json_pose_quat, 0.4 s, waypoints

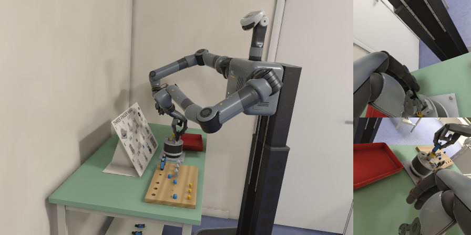R 428 -478 170, -1 0 -100, -18 98 0, 36, tips 17 20 123, 26 73 125, 6 73 124, -13 40 66. L 379 -95 163, 1 -9 -100, 99 14 -1, 12, tips 17 -32 124, 25 -61 125, 6 -61 124, -14 -43 57. Base. Camera 692 1313 679, -20 -94 -29, -98 18 8
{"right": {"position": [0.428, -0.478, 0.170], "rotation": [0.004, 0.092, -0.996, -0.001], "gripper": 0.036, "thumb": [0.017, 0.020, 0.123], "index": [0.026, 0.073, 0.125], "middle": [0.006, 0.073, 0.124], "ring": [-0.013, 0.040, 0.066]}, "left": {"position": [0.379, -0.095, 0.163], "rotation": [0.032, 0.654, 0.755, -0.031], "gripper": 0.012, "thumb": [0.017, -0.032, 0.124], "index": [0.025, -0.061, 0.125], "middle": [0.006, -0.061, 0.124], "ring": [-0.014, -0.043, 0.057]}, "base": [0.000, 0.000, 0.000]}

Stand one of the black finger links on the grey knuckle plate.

{"right": {"index": [0.026, 0.072, 0.125], "middle": [0.006, 0.072, 0.124]}, "left": {"position": [0.380, -0.101, 0.161], "rotation": [-0.008, 0.655, 0.756, -0.002], "gripper": 0.000, "thumb": [0.019, -0.050, 0.118], "index": [0.024, -0.049, 0.121], "middle": [0.006, -0.053, 0.121], "ring": [-0.013, -0.043, 0.057]}}
